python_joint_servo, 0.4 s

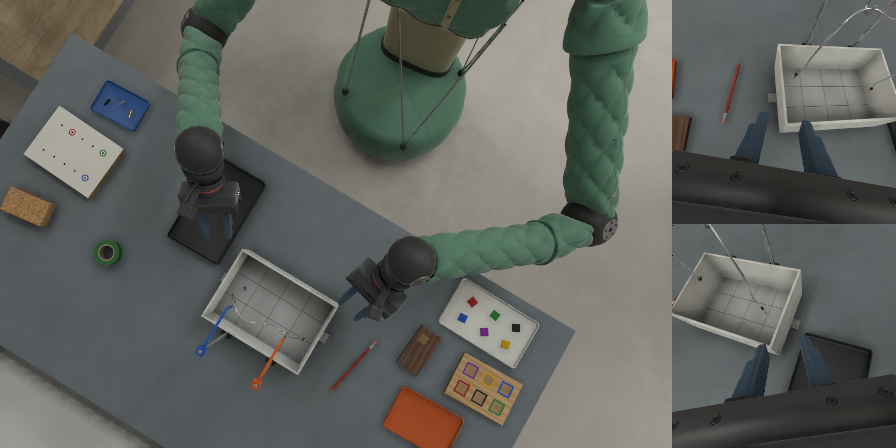R joints 31 29 -20 119 -143 91 13, 791 -207 188, 61 26 -75, 40 -92 0, 36. L joints 45 35 -42 116 -142 83 32, 816 117 186, 62 -24 -75, -36 -93 0, 36. Torso joints 681. Camera 748 41 1174, -8 -3 -100, -42 91 1
right.servo_j([0.533, 0.514, -0.341, 2.081, -2.488, 1.584, 0.225])
right.gripper.move(0.036)
left.servo_j([0.784, 0.606, -0.741, 2.017, -2.482, 1.452, 0.561])
left.gripper.move(0.036)
torso.move(0.681)

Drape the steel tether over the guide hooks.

right.servo_j([0.531, 0.519, -0.334, 2.091, -2.480, 1.594, 0.226])
left.servo_j([0.784, 0.612, -0.736, 2.027, -2.474, 1.460, 0.563])
